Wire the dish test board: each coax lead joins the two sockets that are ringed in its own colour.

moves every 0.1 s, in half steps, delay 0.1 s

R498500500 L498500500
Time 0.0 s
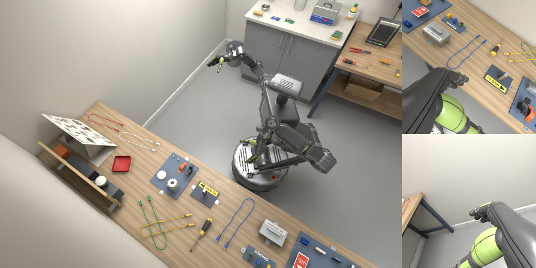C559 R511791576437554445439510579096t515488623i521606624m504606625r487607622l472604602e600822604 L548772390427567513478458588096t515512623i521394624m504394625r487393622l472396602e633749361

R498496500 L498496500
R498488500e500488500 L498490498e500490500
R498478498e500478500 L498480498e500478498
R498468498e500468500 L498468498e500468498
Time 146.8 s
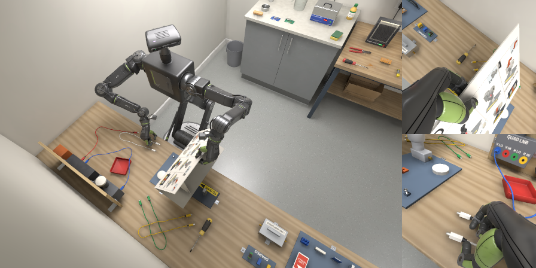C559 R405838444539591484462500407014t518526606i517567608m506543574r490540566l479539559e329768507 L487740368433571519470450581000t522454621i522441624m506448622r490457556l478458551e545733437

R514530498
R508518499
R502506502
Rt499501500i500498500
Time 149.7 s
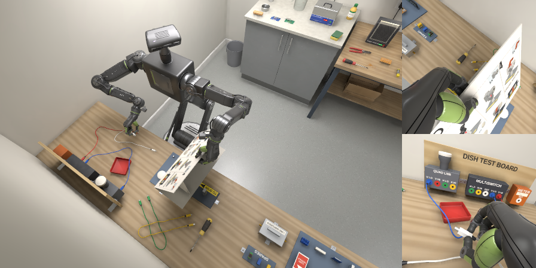C559 R370813447506584447426468441000t519536606i518557608m506544565r490542557l479541552e320764523 L487740368433571519470450582000t522454621i523441624m506448622r490457556l478458551e545733437

R376460527490548513500i506477482e483480542
R375466531493546509500i506477481e484480546
R377472535495544505500t503525482m500500499l500500499e486478551
R378478537498542502500t503524483i506477482r500501499e487478553
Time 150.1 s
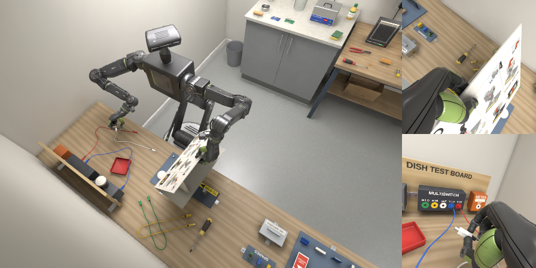C559 R342805453478579443414457473000t519536606i518557608m506544565r490542558l478541553e316760533 L487740368433571519470450581000t522454621i523441624m506448622r490457556l478458551e545733437

R399482534500534500500t502520487i505480485m500501497r500501498l500501498e493482543
R426488527500526498500t501516491i504484489r500501498e494488533
R458492517t501515491i504485489e498492518
R487498508500506500500
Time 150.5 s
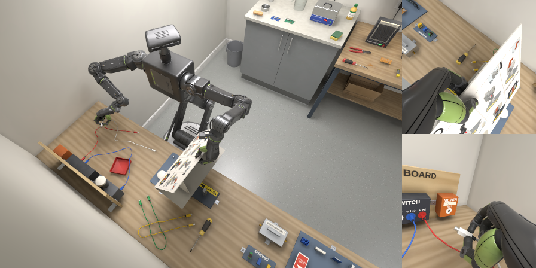C559 R320801459465579450410457496001t518536606i518557608m506545562r490543556l478542551e314756543 L487740368433571519470450582000t522454621i523441624m506448622r490457556l478458551e545733437

hold
hold
hold
hold
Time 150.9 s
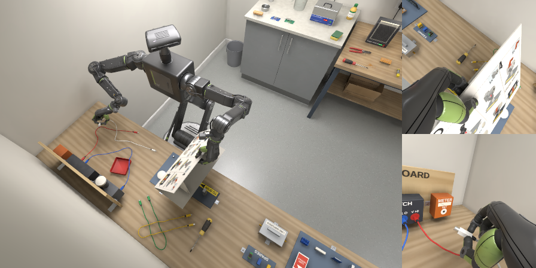C559 R318801460463579451410457499001t518536606i518557608m506545562r490543555l478542551e314756544 L487740368433571519470450581000t522454621i523441624m506448622r490457556l478458551e545733437

B501502500
R500498502 B503509500
B505519500
B508529500
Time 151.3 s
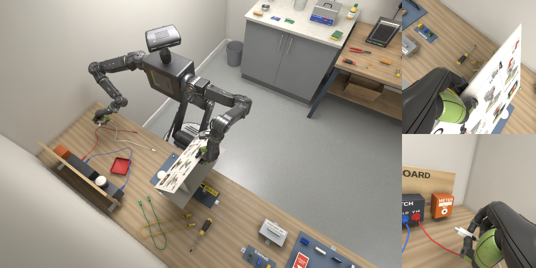C559 R319801459464579451409458499001t518536606i518557608m506545562r490543555l478542551e315756542 L488739367433572519470451582000t522454621i523441624m506448622r490457556l478458551e546733436

B511538500
B514546500
B515552500
Rt501514492m500500501 B516556500
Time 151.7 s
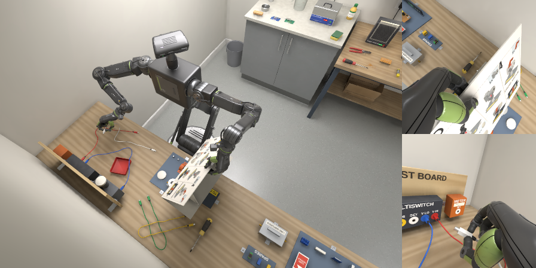C559 R331801444463579451410457498001t518536606i518557608m506545562r490543555l478542551e325756530 L500740352433571519470450581000t522454621i523441624m506448622r490457556l478458551e556733423

B517558500
B517557500
B517556500
B516553500
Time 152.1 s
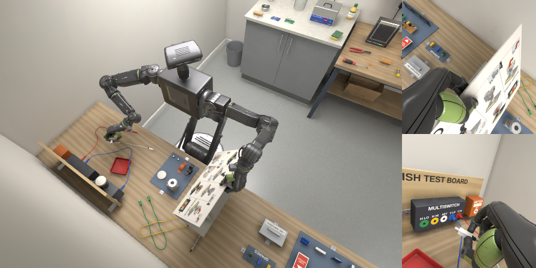C559 R349801421463579451410457498001t518536606i518557608m506545563r490543555l478542551e345756505 L519740329433571519470450581000t522454621i523441624m506448622r490457556l478458551e576733398

B515549500
B513543500
B510534500
B507525500
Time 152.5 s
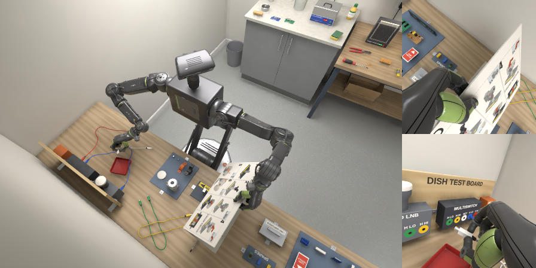C559 R361801407463579451410457498001t518536606i518557608m506545563r490543555l478542551e355756493 L530740314432571519470450581000t522454621i523441624m506448622r490457556l478458551e586733386

B504516500
hold
Li496526486m498517488
hold
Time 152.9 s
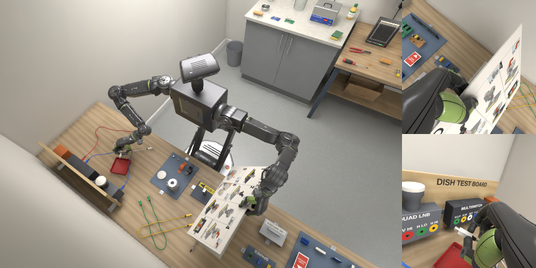C559 R364801403463579451410457499001t518536606i518557608m506545563r490543555l478542551e360756487 L533740311433571519470450581000t522454621i523441624m506448622r490457556l478458551e591733380

hold
hold
hold
Rt500514493i504484488
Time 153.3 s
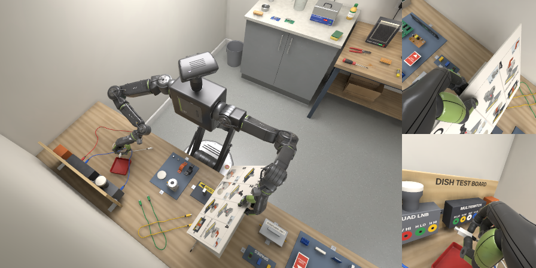C559 R364801403463579451410457498001t518536606i518557608m506545563r490543555l478542551e360756486 L533740311433571519470450581000t522454621i523441624m506448622r490457556l478458551e591733380

hold
hold
hold
hold
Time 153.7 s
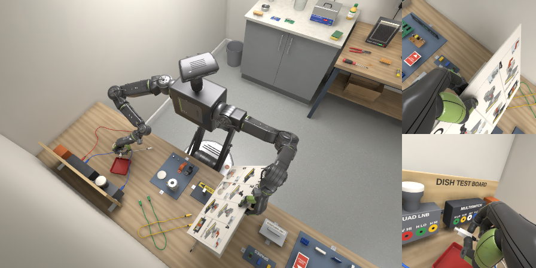C559 R364801403463579451410457499001t518535606i518557608m506545563r490543555l478542551e360756486 L533740311433571519470450582000t522454621i523441624m506448622r490457556l478458551e591733380

hold
hold
hold
hold
hold
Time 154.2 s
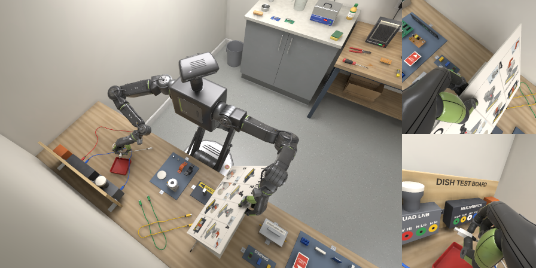C559 R364801403463579451410457498001t518535606i518557607m506545563r490543555l478542551e360756486 L533740311433571519470450581000t522454621i523441624m506448622r490457556l478458551e591733380

R473484503502512496500
R443472503507524493500
R415468505512534487500t501516491i504483487
R394474509514542484500t501515492i504484488e497472492
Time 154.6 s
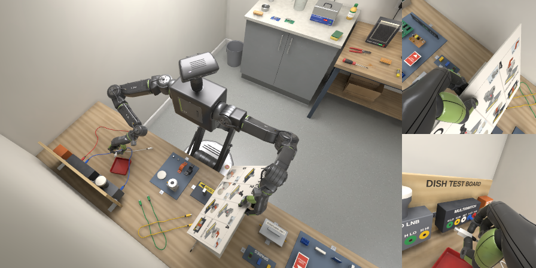C559 R356797403461582458408461508001t518535606i519557607m506545563r490543555l478542551e360754486 L533740311433571519470450582000t522454621i523441624m506448622r490457556l478458551e591733380

R388504512512542483500t501516491i504483487
R393538515510538485500t502520488i505480484
R405570518508532487500t502523485i505478481
R417584518505528491500t503525483i506476479
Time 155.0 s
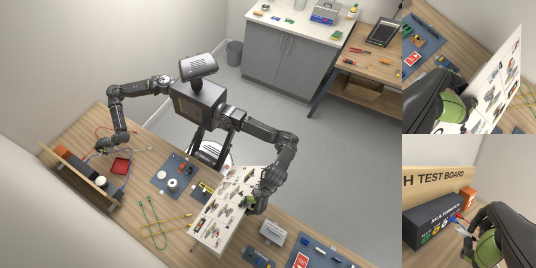C559 R332801406462590477410470532001t518535606i519557607m506545563r490543555l478542551e360752484 L533740311433571519470450581000t522454621i523441624m506448622r490457556l478458551e591733380

R425592519505524493500t504528480i507474476e508528469
R433592518505520493500t504530476i507473472
R448576516503516494500
R462558513502510496500
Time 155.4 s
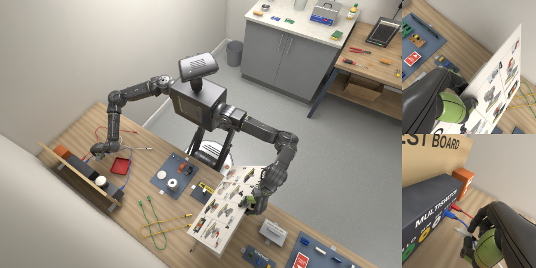C559 R317821410466593487415475546000t518536606i519558607m506545563r490543555l478542551e361758478 L533740311433571519470450581000t522454621i523441624m506448622r490457556l478458551e591733380

R481532508t504529478
R495510505500502500500
Rt503527479i507471474
Rt503523483i507474478m500500498r500501499l500500499
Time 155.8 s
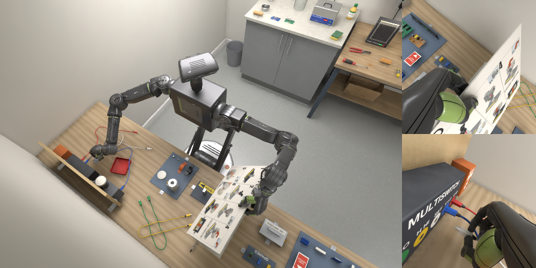C559 R313827411466594489416476549000t518537606i519559607m506545563r490543555l478542551e363762476 L533740311433571519470450581000t522454621i523441624m506448622r490457556l478458551e591733380

Rt502519487i505476481r500501498l500501498
Rt501515490i504479485m500501497
R500500502t501512493i504483488m500500499
R500500500m500500501r499500501l501499501
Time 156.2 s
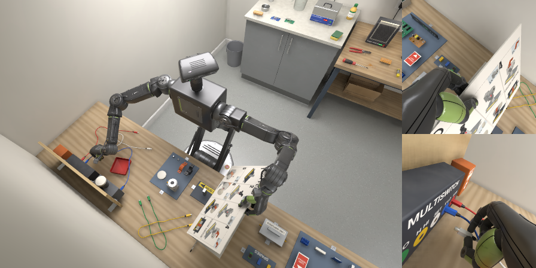C559 R313827411466594489416476549001t518536606i519557607m506546560r490544554l477543549e363762476 L533740311433571519470450581000t522454621i523441624m506448622r490457556l478458551e591733380

hold
hold
hold
hold
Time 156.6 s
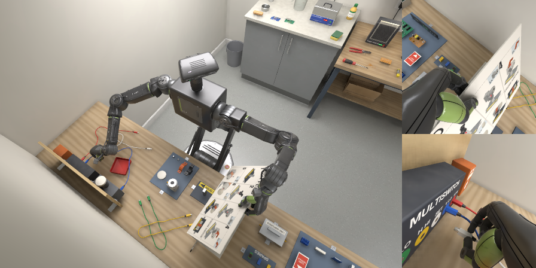C559 R313827411466594489416476549001t518535607i519557607m506546562r489544555l478542550e363762475 L533740311433571519470450581000t522454621i523441624m506448622r490457556l478458551e591733380

R492496487504500497500
R485492472509502495500
R484492466507502495500
R483496472
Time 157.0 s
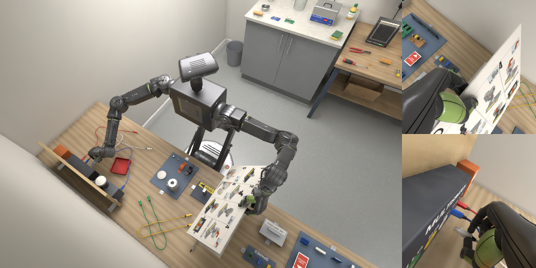C559 R312826407469595493416476549001t518535607i519557606m506546562r489544555l478542550e364762471 L533740311433571519470450582000t522454621i523441624m506448622r490457556l478458551e591733380

R486496480502500500500
R489496489
R493496493
R495498495
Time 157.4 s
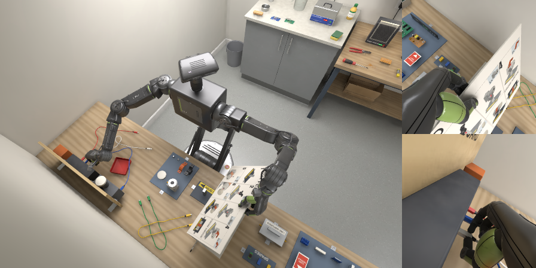C559 R309826403469595495416476549002t518535607i519557606m506546562r489544555l478542550e366763464 L533740311433571519470450581000t522454621i523441624m506448622r490457556l478458551e591733380

R495498493t501518489i504482487m500499501l500500501
R495498491t502522486i505480484
R495498491t503525483i505477481
R495498491t505527481i506475479
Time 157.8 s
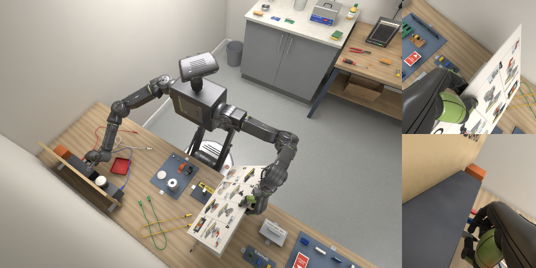C559 R308826402469595495416475549001t516535607i519557607m506545562r489544555l477542551e367763462 L533740311433571519470450582000t522454621i523441624m506448622r490457556l478458551e591733380

Rt506529477i507473475
Rt507530476i507472474
hold
hold
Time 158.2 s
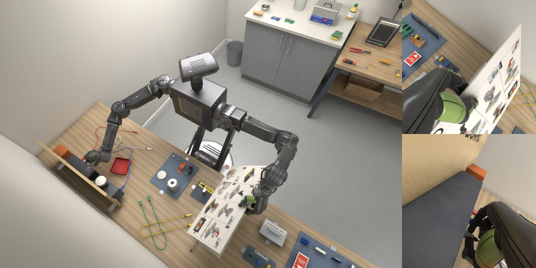C559 R308826401469595495416475549000t515536606i519558607m506545562r489544555l477542551e367764461 L533740311433571519470450582000t522454621i523441624m506448622r490457556l478458551e591733380

R498496498t504520487i504480486
R500496500t501503498i501495498
R503498504498500500500t500498500i500501500
R507502511496502499500t500496500i499504500
R513506526496506501500t500493500i499506500m500500502r500499501l500499501e491496521
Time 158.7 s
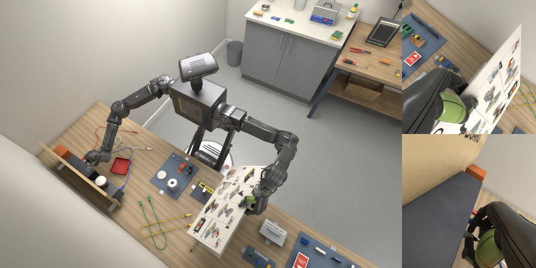C559 R308826401469595494416476549001t516535606i519558607m506545562r489544555l477542551e367763462 L533740311433571519470450581000t522454621i523441624m506448622r490457556l478458551e591733380

R518506536496508503500t501494500i499506500m500499506r501496503l501497503
R513504528t501497500i499503500m500498507r501497507l502497504
R504502513498502500500t502500500m500499507r500499504l501499505
Rm500500506r500500503l501500504
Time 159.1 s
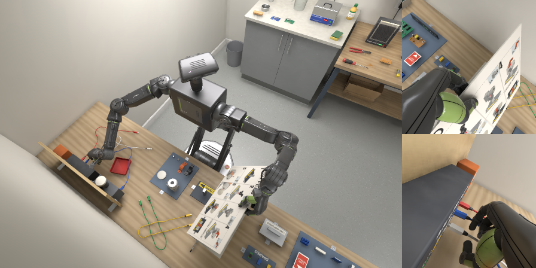C559 R311828406467594493419476553010t516529606i518565607m506543568r490540559l478539553e365763467 L533740311433571519470450581000t522454621i523441624m506448622r490457556l478458551e591733380

Rr500500502l501499503
Rl501499502
R500498502r500500502l500500502
R498498502t500505500i501496501m500500501r500500503l500501502
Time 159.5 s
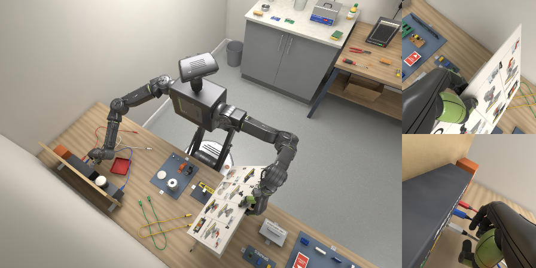C559 R311828406467594493419476553010t518529606i518565607m506543573r490540563l479538558e365763467 L533740311433571519470450581000t522454621i523441624m506448622r490457556l478458551e591733380

R498498500
Ri501495500
Ri500495500
Rt500501500i500495500
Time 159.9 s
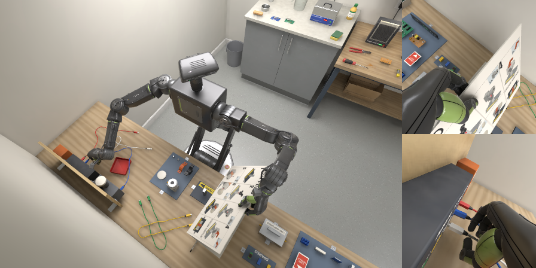C559 R311828406467594493419476553003t518534606i519561608m506543574r490540566l479539560e365763467 L533740311433571519470450582000t522454621i523441624m506448622r490457556l478458551e591733380

Rt500501500i500495500
Rt500502500i501495500
R499498504t500503500i501495500
Rt500503500i501495499
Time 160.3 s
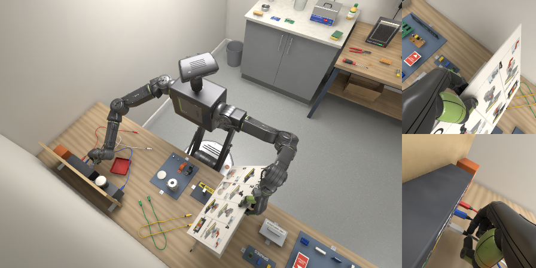C559 R311828406467594493419476553000t518536606i519555608m506543574r490540566l479539560e365763467 L533740311433571519470450581000t522454621i523441624m506448622r490457556l478458551e591733380

Rt500504499i500499499
Rt500505499
Rt500501499i500498499
Rt501510494i502488493m500500498r500500499l500500499
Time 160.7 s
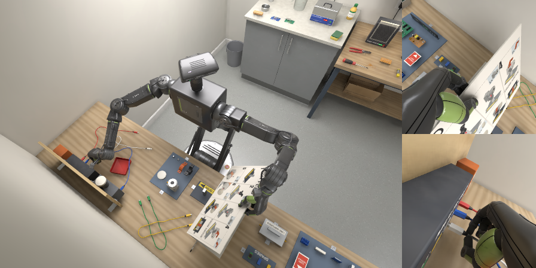C559 R311828406467594493419476553000t518538607i519554609m506543574r490540566l479539560e365763467 L533740311433571519470450581000t522454621i523441624m506448622r490457556l478458551e591733380

Rt502516489i504482488m500500497r500500497l500500497
Rm500500497l501500497
Rm500500497r500500497
Rm500500497r500500497l501501498
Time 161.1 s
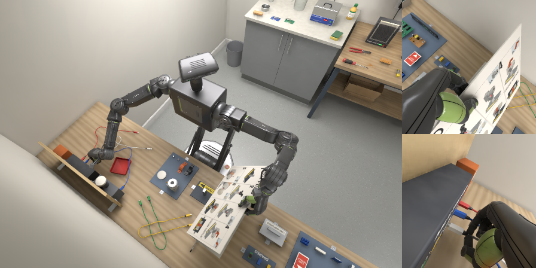C559 R311828406467594493419476553000t518538606i519552608m506543571r490540563l479539557e365763467 L533740311433571519470450582000t522454621i523441624m506448622r490457556l478458551e591733380

Rm500500497l500500498
Rm500500497r500500497l500500498
Rm500500497l500500498
Rm500500497r500501497l500501498
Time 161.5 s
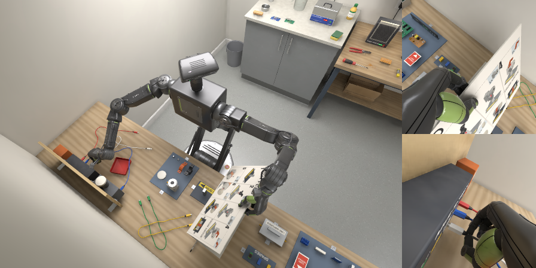C559 R311828406467594493419476553000t518538606i519552608m506543567r490540560l479540554e365763467 L533740311433571519470450582000t522454621i523441624m506448622r490457556l478458551e591733380

R502496502m500500497l500501498
R500496498l500501498
R497498496m500501498r499501499
R495498493t502517489i504483488r499501499l500501499
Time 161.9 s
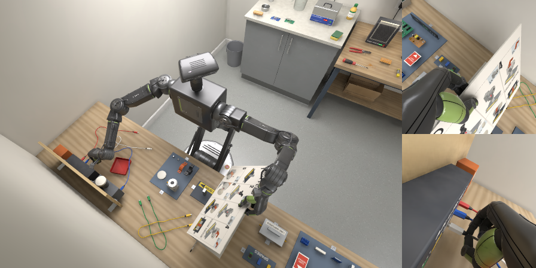C559 R311828406467594493419476553000t518538606i519552608m507544564r490541557l478541552e365763467 L533740311433571519470450582000t522454621i523441624m506448622r490457556l478458551e591733380

R493498489t503520487i505480485m500501499
R492498487t503523484i505478482r500501499
R490498485t504526480i506476478
R490498485t506527478i507475476r500501499
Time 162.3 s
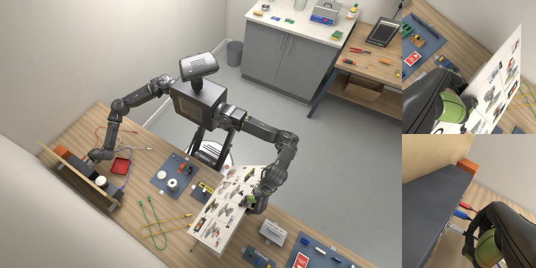C559 R310828406467594493419476554000t516541604i520549606m507545563r490542556l478542551e366764465 L533740311433571519470450582000t522454621i523441624m506448622r490457556l478458551e591733380

R492498483t508528476i507474474
Rt509528476
Ri507474474
Rt509528475i507474473
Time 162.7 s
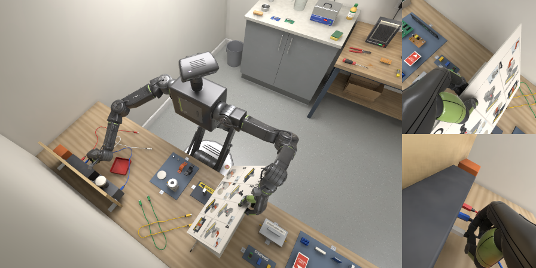C559 R309828405467594493419476554000t514544605i520549606m507545563r490543556l478542551e366764464 L533740311433571519470450582000t522454621i523441624m506448622r490457556l478458551e591733380

Rt510528474i508473472
hold
R503496492t510523479i506476477m500500501r500500501
R506496497t507509492i502491491m500500504r500499502l500499501
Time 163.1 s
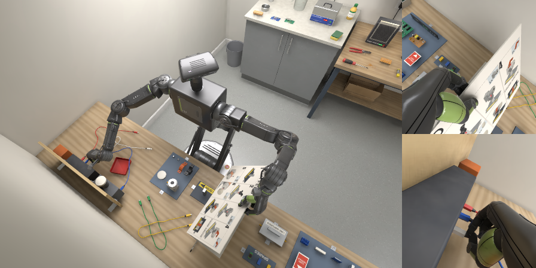C559 R309828405467594493419476554000t512548604i520548606m507545563r490543556l478542551e366764464 L533740311433571519470450582000t522454621i523441624m506448622r490457556l478458551e591733380

R510490497t504487501i498511501m500499509r500498506l500499505
Rt503481504i497519503m500499506r500498509l501498507
R510488501t505479505m500500505
R512494502t507480504m499500504l501499504
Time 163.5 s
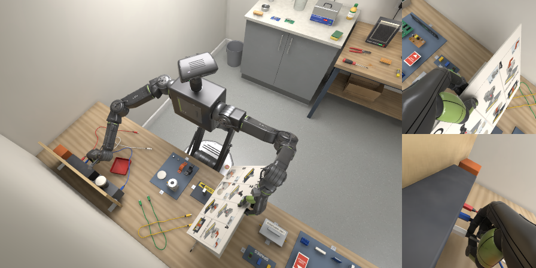C559 R309828405467594493419476554000t513539605i518559607m507544570r490540564l478540557e366764465 L533740311433571519470450581000t522454621i523441624m506448622r490457556l478458551e591733380

R510496501t508485501m500500503
Rt503498499m500500502
Rt499505499m500500501
hold
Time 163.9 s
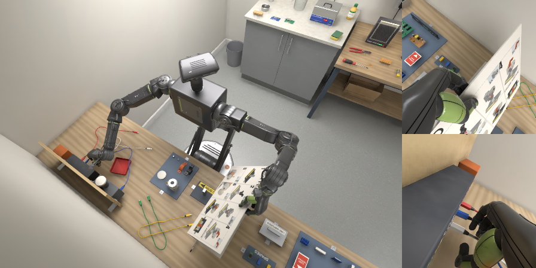C559 R311828405467594492419476553014t519525607i517565608m506543574r490540566l479539560e366764466 L533740311433571519470450581000t522454621i523441624m506448622r490457556l478458551e591733380

Rt498504500
hold
hold
R499496504
hold
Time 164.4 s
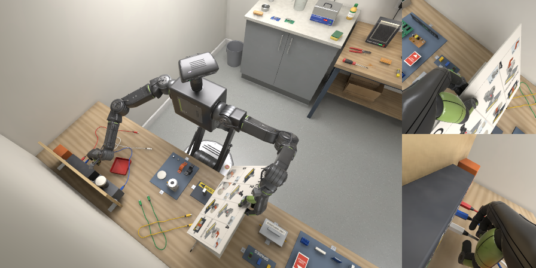C559 R310828405467594493419476553010t517529607i517565608m506543574r490540566l479539560e366764466 L533740311433571519470450582000t522454621i523441624m506448622r490457556l478458551e591733380

hold
hold
R502496502
R506494503t500503500i500495500
R504494502
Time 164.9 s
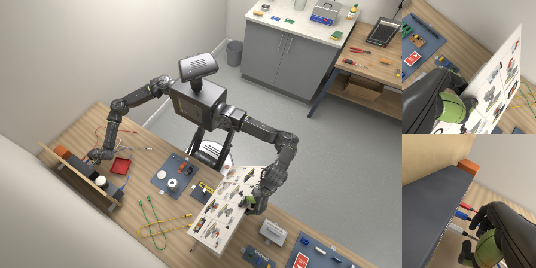C559 R311827405467594493419476553010t517529607i517565608m506543574r490540566l479539560e365763466 L533740311433571519470450581000t522454621i523441624m506448622r490457556l478458551e591733380

Rt500503500i500495500
R500498502t500503500i501495500
Ri501495500
Rt500503500i501495500
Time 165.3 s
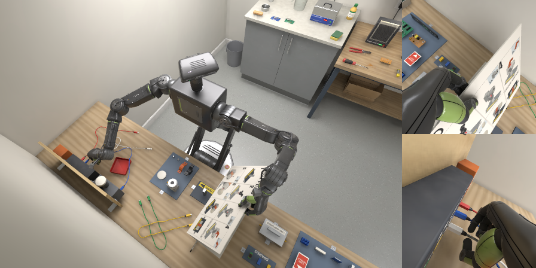C559 R311827405467594493419476553003t517533607i518558608m506543574r490540566l479539560e365763467 L533740311433571519470450581000t522454621i523441624m506448622r490457556l478458551e591733380

Rt500503500i500495500
Rt500503500i500495500
Rt500503499i500495499
Rt500503499i501495498
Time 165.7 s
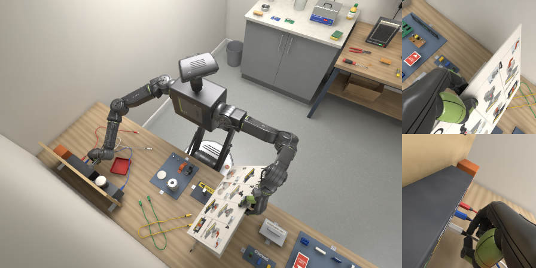C559 R311827405467594493419476553000t517536607i519553609m506543574r490540566l479539560e365763467 L533740311433571519470450581000t522454621i523441624m506448622r490457556l478458551e591733380

Rt500505499i501495498
Ri500499499
Rt501505497i501495497
Rt502514491i503486491m500500497r500500498l500500498
Rt503517489i504483488r500500497
Rm500500497l501500497
Rm500500497r500500497
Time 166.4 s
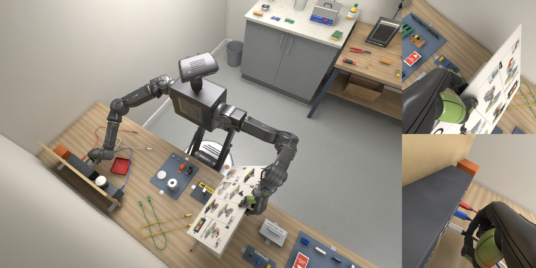C559 R311827405468594493419476553000t518539606i519551608m506543572r490540564l479539558e365763467 L533740311433571519470450581000t522454621i523441624m506448622r490457556l478458551e591733380

Rm500500497r500500497l501501497
Rm500500497
Rt502516490i503485489m500500497r500500497l500500498
Rt503517489i504484488m500500497l500500498
R500498500m500500497r500501497l500500498
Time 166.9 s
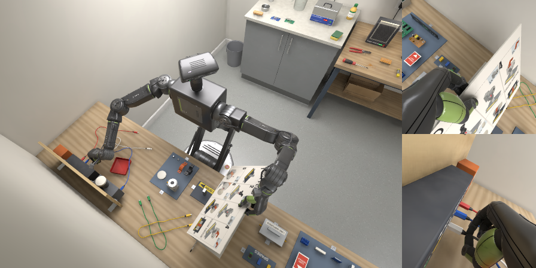C559 R311827405467594493419476553000t518540606i519550607m506544567r490540560l479540554e365763467 L533740311433571519470450581000t522454621i523441624m506448622r490457556l478458551e591733380

Rt503518488i504483487m500500497l500501498
R500496500t503520486i504482485m500501498
Rt504523483i505479482r500501499l500501499
Rt505525480i506477479m500501499l500501499
Rt505528477i507475476r499501499
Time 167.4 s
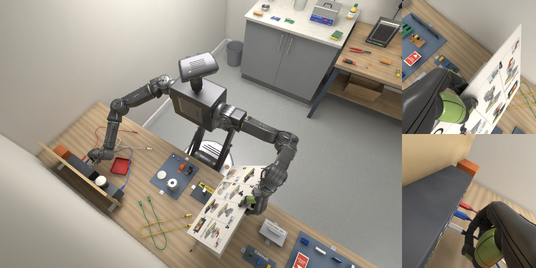C559 R311827405467594493419476553000t518540606i519550607m507544563r490541557l479541552e365763466 L533740311433571519470450582000t522454621i523441624m506448622r490457556l478458551e591733380

R500498500t506530473i508473472r499501499
R498500500
R496502499r500501499
R496502498
